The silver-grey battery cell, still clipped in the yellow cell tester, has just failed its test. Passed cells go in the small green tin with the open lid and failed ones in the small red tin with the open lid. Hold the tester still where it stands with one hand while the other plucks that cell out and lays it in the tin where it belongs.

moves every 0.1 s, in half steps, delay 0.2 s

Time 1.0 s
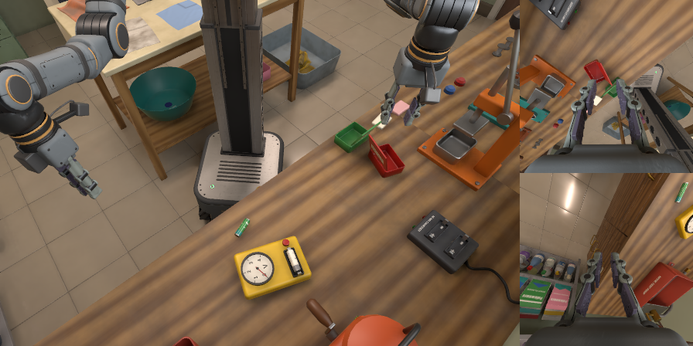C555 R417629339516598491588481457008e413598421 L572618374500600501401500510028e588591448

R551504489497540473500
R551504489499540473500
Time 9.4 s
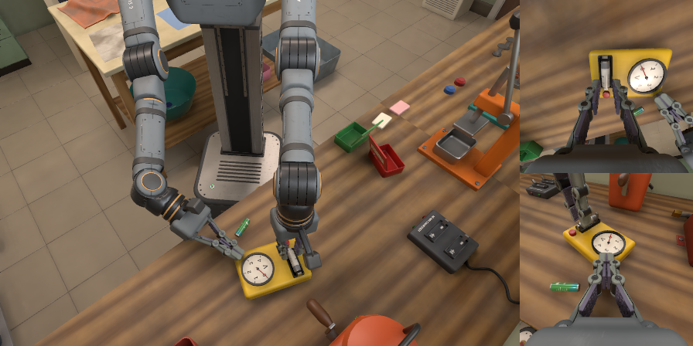C555 R486664319578544456451500413000e431620423 L516660319502600494405500469021e521604403

L499508503
L499508503
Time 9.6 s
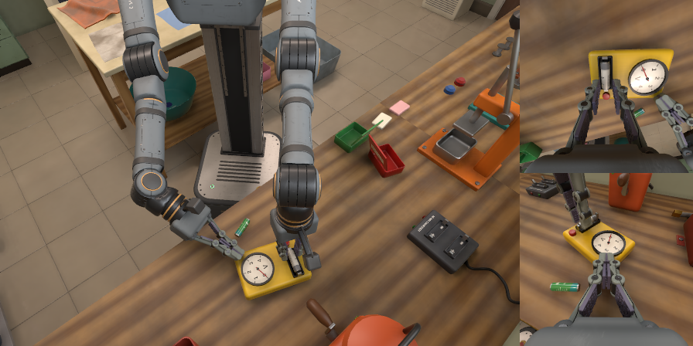C555 R486664319578544456451500413000e431620423 L516661319502600494405500469021e521604403

L499506503
L501508502
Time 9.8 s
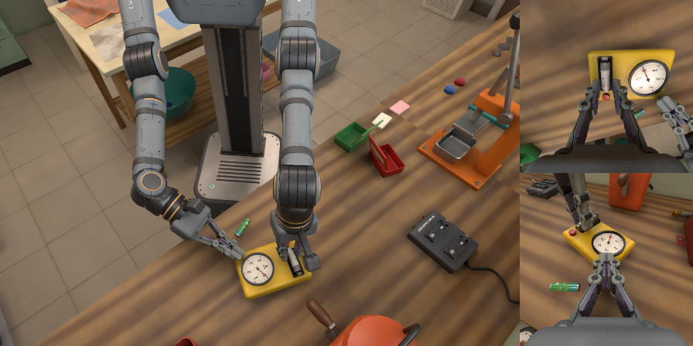C555 R486664319578544456451500413000e431620423 L516662319502600494405500469021e521604403

L499498504
hold
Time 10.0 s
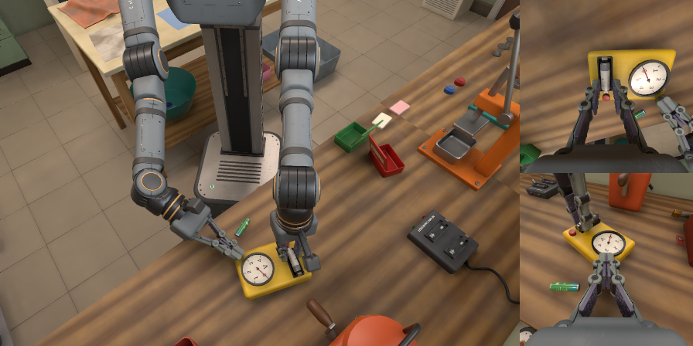C555 R486664319578544455450500413000e431619423 L516662319502600494405500469021e521604403

hold
hold
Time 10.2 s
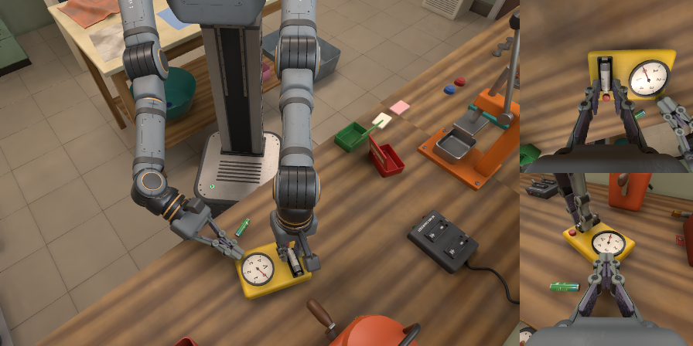C555 R486664319578544455450499413000e431619423 L516662319502600494405500469021e521603403

hold
hold
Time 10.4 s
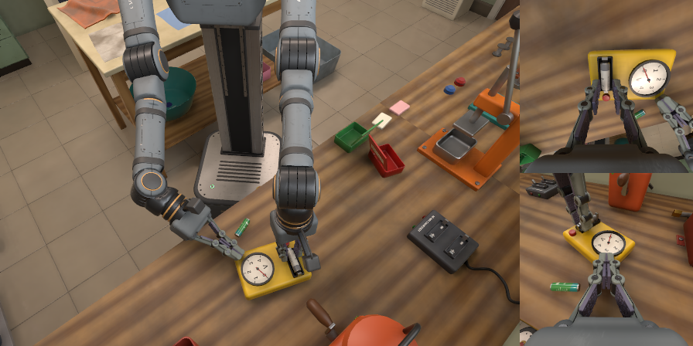C555 R486664319578544456450500413000e431620423 L516662319502600494405500469021e521604403

L501498502500500500479
hold
hold
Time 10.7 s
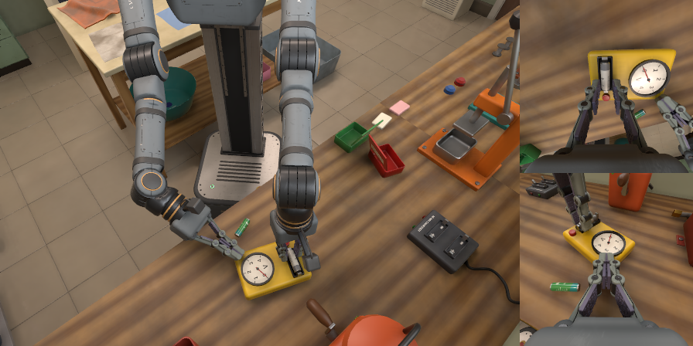C555 R486664319578544455450500413000e431620423 L516662319502600494405500469021e521605404

hold
hold
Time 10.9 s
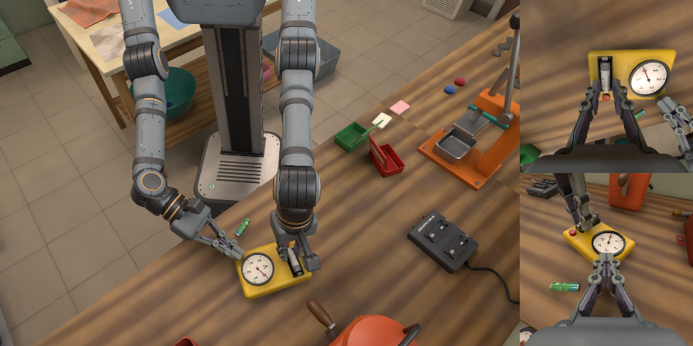C555 R486664319578544455450500413000e431620423 L516662319502600494405500469018e521604403

hold
L499500503499500498500
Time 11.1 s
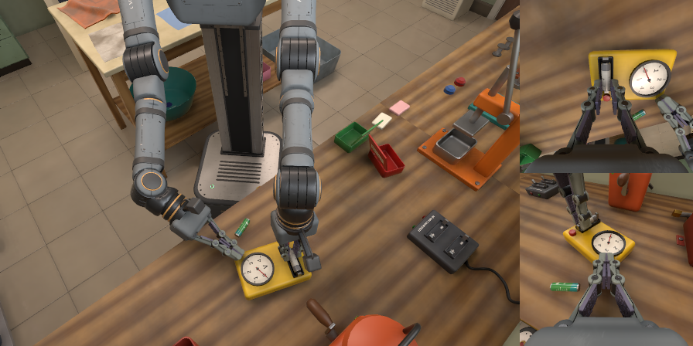C555 R486664319578544455450500413000e431620423 L516662319502600494405500469014e521604403

L497504503497500497500
L497506503490500495500
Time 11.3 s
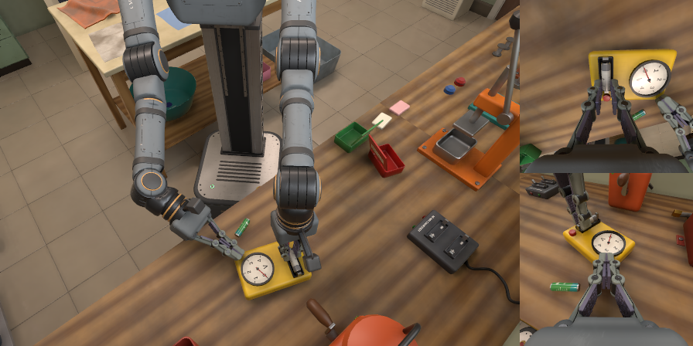C555 R486664319578544455450500413000e431620423 L516662319502600494405500469013e521604403

L497506505479500494500
L498504507472500492500
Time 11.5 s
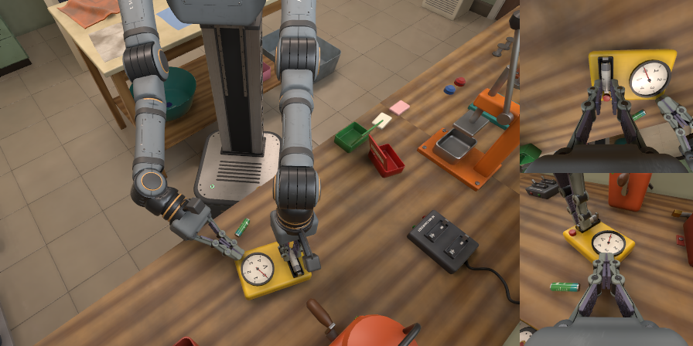C555 R486664319578544455450500413000e431620423 L516662319502600494405500469013e521604403

L496504508465500491500
L497504509465500489500
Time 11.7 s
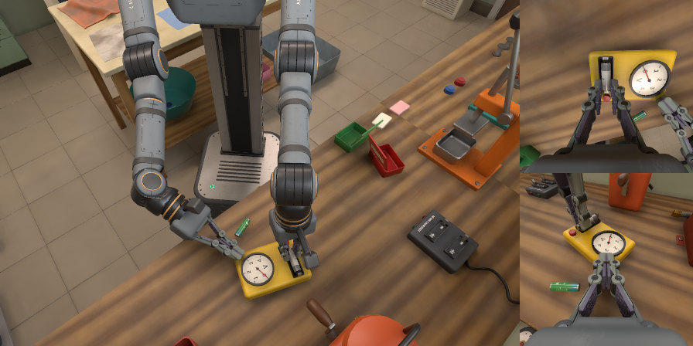C555 R486664319578544455450500413000e431619423 L516662319504599490405501469013e520609406

L497504509465500489500
L497500509472500491500
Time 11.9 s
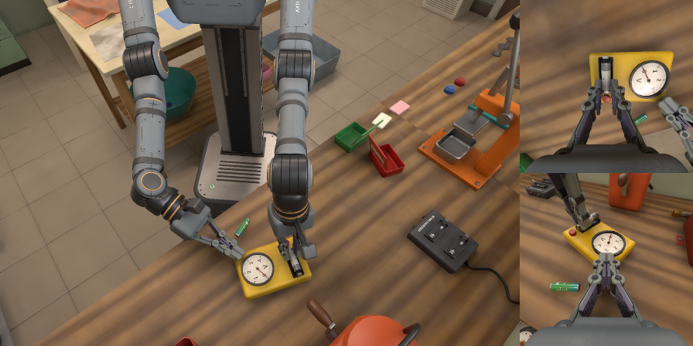C555 R486664319578544455450500413000e431619423 L516662319506598481405500469013e520618410

L496492508
L497480503497500499500
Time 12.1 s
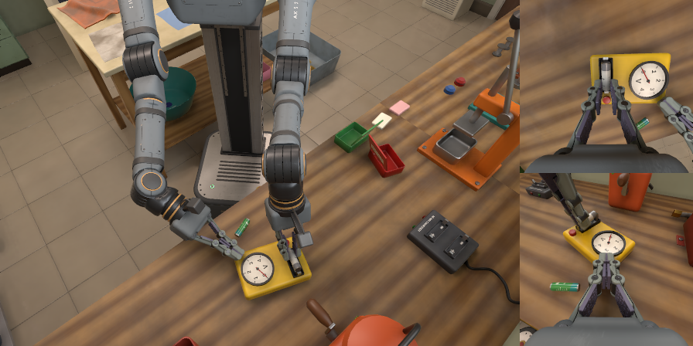C555 R486664319578544456451500413000e431619423 L516662320510595470405500470013e519625416

L500468500514500504500
L499466498518500504500
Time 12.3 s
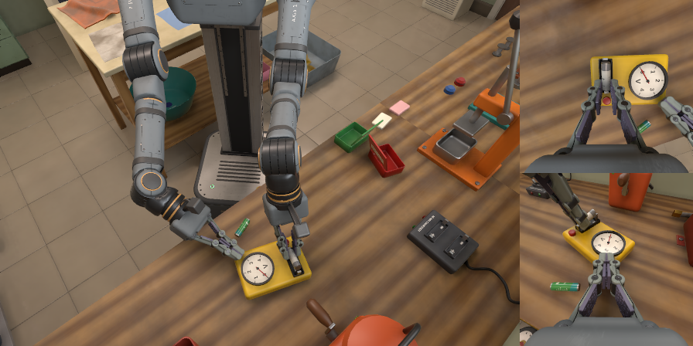C555 R486664319578545456451500413000e431619423 L516661320512592464405500469013e518629419

hold
L500488500507500502500
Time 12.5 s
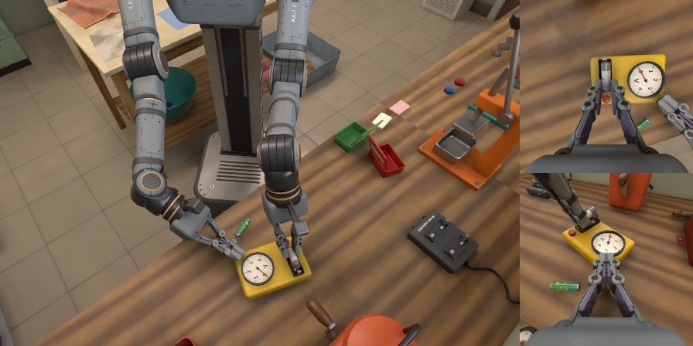C555 R486664319578544456451500413000e431619423 L516659320511593465405500470013e518628418

hold
hold
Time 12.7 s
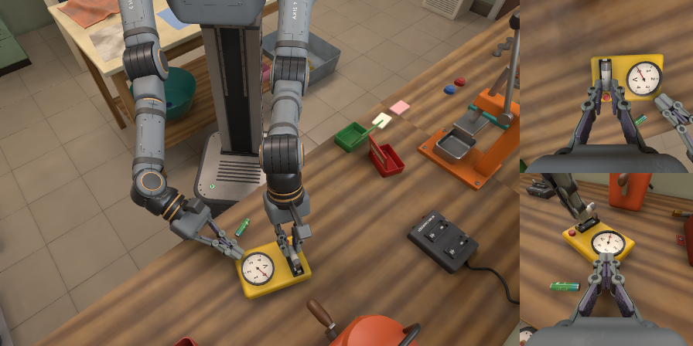C555 R486664319578545456451500413000e431620423 L516657320510595471405501470013e518624415

L501500502
hold
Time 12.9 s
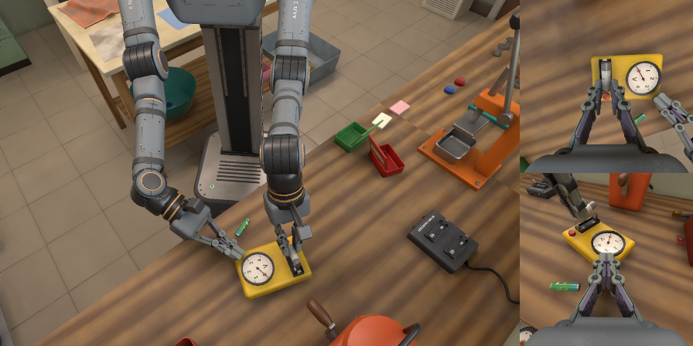C555 R486664319578544456451500413000e431620423 L516656320510595472405501470013e518623414

hold
L500500500
L499502498
hold
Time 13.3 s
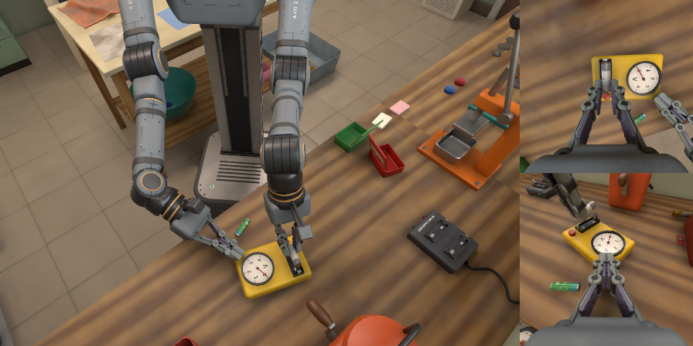C555 R486664319578544456451500413000e431619423 L516657320510595472405501470013e519623414

hold
hold
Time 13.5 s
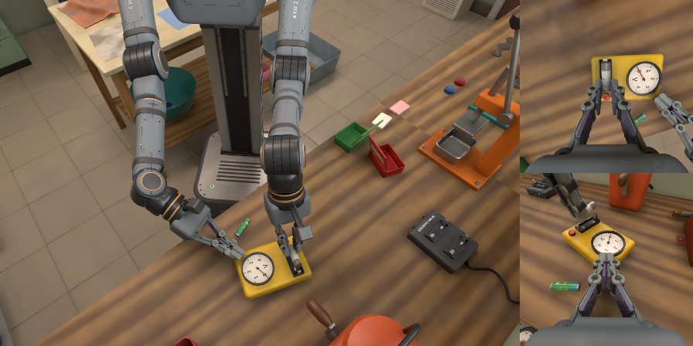C555 R486664319578545456451500413000e431619423 L516657320510595472405501469013e519623414

L503488503493500498500
L510478509484500497500
L533464529475500496500
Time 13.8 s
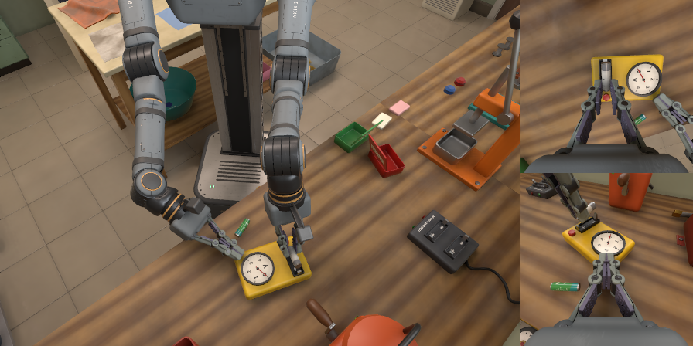C555 R486664319578544456451500413000e431619423 L516657320510595472405501469013e519623414

L555454551471500495500
L577454571475498496500
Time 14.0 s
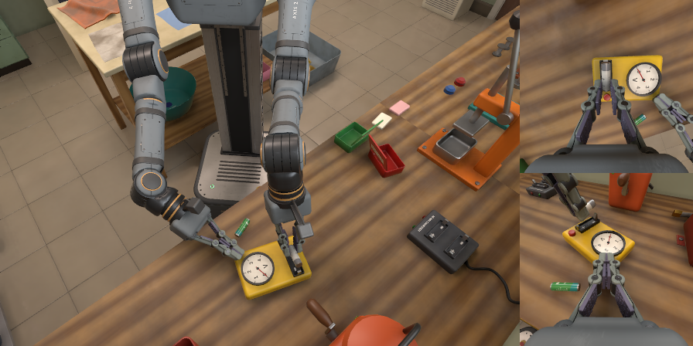C555 R486664319578544456451500413000e431619423 L516656320510594468405500469013e519625416

L589460584484498495500
L596470590
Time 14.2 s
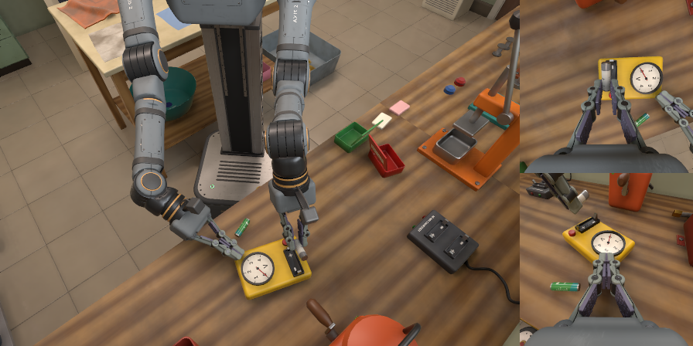C555 R486664319578544456451500413000e431619423 L520652323511591461405499470013e521631421

L596476592502500499500
L597480594513500502500
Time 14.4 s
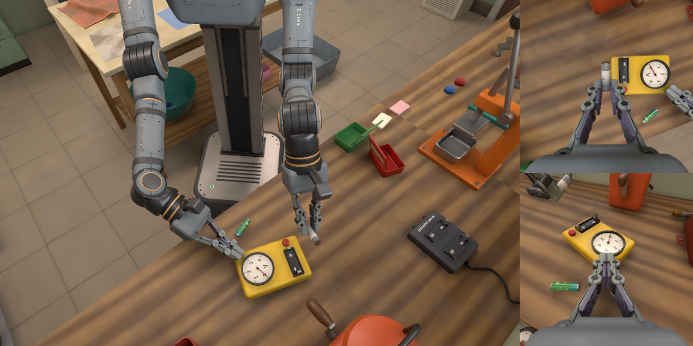C555 R486664319578544456451500413000e431619423 L527648330513588455405498469013e527637427

L598484596520500504500
L598486596527498506500
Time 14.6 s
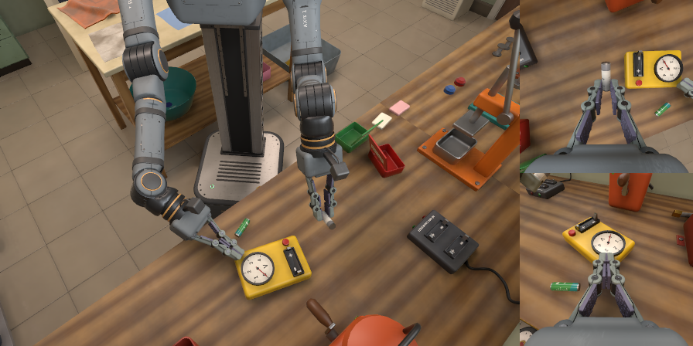C555 R486664319578544456451500413000e431619423 L535646337513588454405498469013e536640432

L598488598534498506500
L598488598539498508500
